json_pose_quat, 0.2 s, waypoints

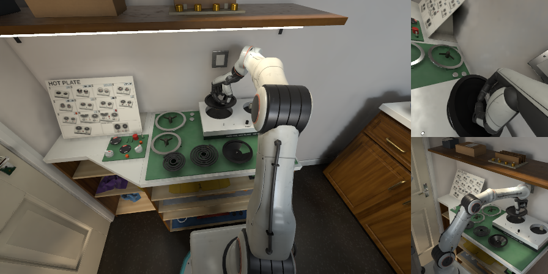R 759 -29 126, -6 -3 -100, 80 59 -6, 0, tips 24 54 154, 26 77 156, 9 64 89, -14 61 79, -31 60 72. Base. Head -7 46. Camera 23 147 631, 69 -8 -72, -12 -99 0
{"arm": {"position": [0.759, -0.029, 0.126], "rotation": [0.019, -0.451, -0.892, 0.025], "gripper": 0.000, "thumb": [0.024, 0.054, 0.154], "index": [0.026, 0.077, 0.156], "middle": [0.009, 0.064, 0.089], "ring": [-0.014, 0.061, 0.079], "little": [-0.031, 0.060, 0.072]}, "base": [0.000, 0.000, 0.000], "head": [-0.120, 0.800]}

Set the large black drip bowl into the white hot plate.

{"arm": {"position": [0.764, -0.026, 0.098], "rotation": [0.012, -0.457, -0.889, 0.020], "thumb": [0.025, 0.064, 0.150], "index": [0.028, 0.067, 0.151], "middle": [0.009, 0.064, 0.088], "ring": [-0.014, 0.061, 0.080]}}
